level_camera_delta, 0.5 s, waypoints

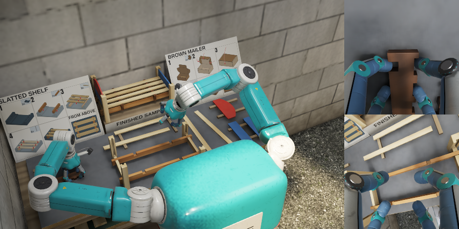R -33 1005 1129, -37 84 40, 63 55 -55, 49, tips 0 -31 123, 31 0 123, 0 31 123, -31 0 123. L -439 1256 1050, -1 100 -1, 94 0 -34, 48, tips 0 30 123, 25 0 123, 0 -31 124, -31 0 123. Base. Camera 1293, -1 66 75, 100 2 0

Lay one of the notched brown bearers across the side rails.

R500500500500500500501t500499500i501500500m500500500r499500500 L500500500500500500476t500481493i474500487m500529487r528500488 B500500500
